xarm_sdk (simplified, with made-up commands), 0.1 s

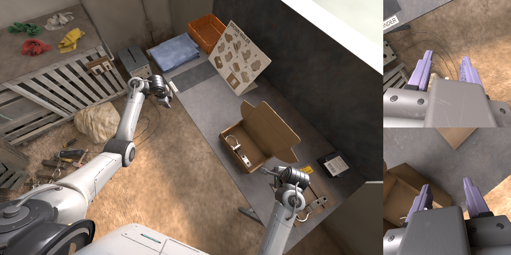R 380 -361 948, 8 -12 -99, -98 -19 -6, 54. L 590 299 987, 20 -4 -98, -93 -32 -18, 48. Base. Camera 213 19 1730, 34 12 -93, 34 -94 0
right.set_servo_cartesian([379.5, -361.1, 947.5, -176.5, -7.9, -79.7])
right.set_gripper_position(491)
left.set_servo_cartesian([589.6, 298.9, 986.9, -169.6, -5.9, -72.4])
left.set_gripper_position(436)
base.move(0.0, 0.0, 0.0)

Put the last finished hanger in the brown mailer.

right.set_servo_cartesian([360.4, -393.6, 947.9, -176.2, -8.4, -70.6])
left.set_servo_cartesian([589.9, 299.1, 987.1, -169.6, -5.9, -72.2])
